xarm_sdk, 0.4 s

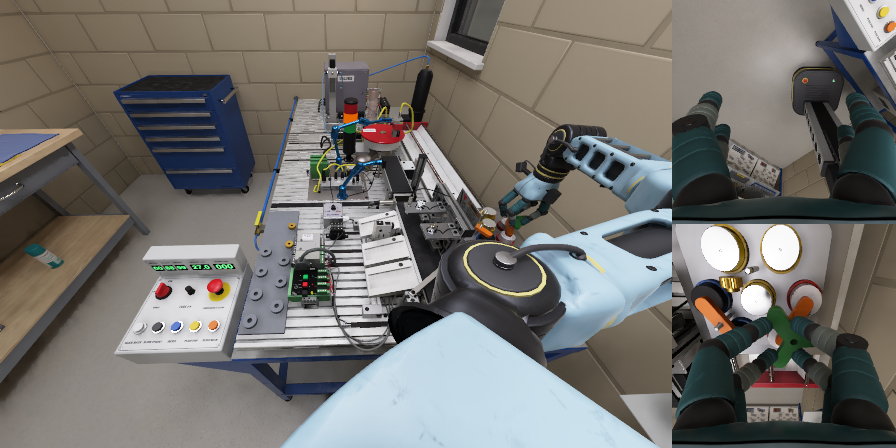R 63 -737 132, 0 0 -100, -68 -73 0, 15, tips 18 -18 130, 19 14 130, -19 16 131, -19 -14 130. L 378 300 305, 0 0 -100, 0 -100 0, 112, tips 19 66 131, 19 -66 131, -19 -66 131, -19 66 131. Base. Head -46 46. Camera 107 -59 572, 49 -50 -72, -72 -70 0
right.set_servo_cartesian([63.1, -737.3, 131.6, -179.9, 0.1, -43.0])
right.set_gripper_position(115)
right.move_thumb(18.2, -17.7, 130.2)
right.move_index(18.6, 13.6, 130.3)
right.move_middle(-18.6, 15.6, 130.6)
right.move_ring(-18.6, -14.2, 130.2)
left.set_servo_cartesian([378.3, 299.8, 304.6, -179.9, 0.1, 0.0])
left.set_gripper_position(850)
left.move_thumb(18.6, 66.1, 131.0)
left.move_index(18.6, -66.1, 131.0)
left.move_middle(-18.6, -66.1, 131.0)
left.move_ring(-18.6, 66.1, 131.0)
base.move(0.0, 0.0, 0.0)
head.move(-45.8, 45.8)

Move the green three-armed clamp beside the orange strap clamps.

right.set_servo_cartesian([63.5, -738.3, 127.2, -180.0, 0.2, -43.1])
right.set_gripper_position(1)
right.move_thumb(18.2, -5.4, 125.6)
right.move_index(18.6, -3.4, 122.3)
right.move_middle(-18.6, -3.4, 122.6)
right.move_ring(-18.6, 3.8, 122.2)
left.set_servo_cartesian([378.5, 299.8, 304.5, -179.9, 0.1, 0.0])
